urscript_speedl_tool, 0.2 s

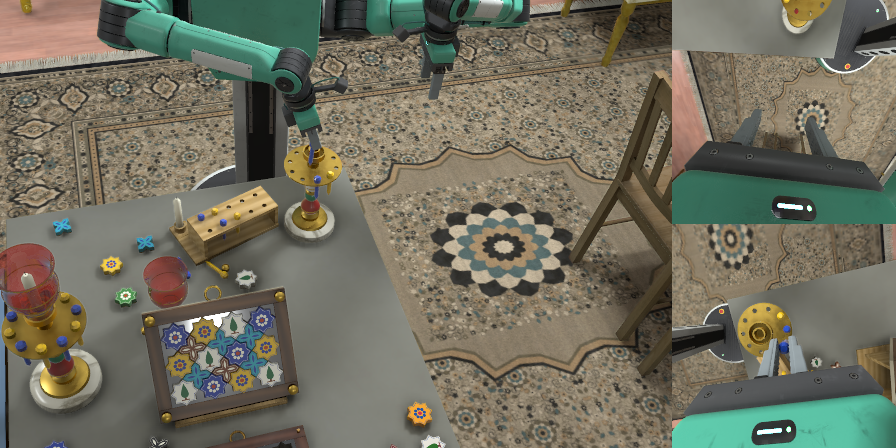R 34 1150 1255, 28 96 7, 24 0 -97, 15. L 281 1038 1338, 0 100 -1, -15 1 99, 65. Base. Camera 2298, 5 75 66, 100 -7 0

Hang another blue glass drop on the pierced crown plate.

speedl(in_tool([0.161, -0.072, 0.100, 0.01, 0.15, 0.00]), a=5) # right
rq_move(255) # right
speedl(in_tool([0.000, 0.000, 0.000, 0.00, 0.00, 0.00]), a=5) # left
rq_move(104) # left
set_base([0.000, 0.000, 0.00])
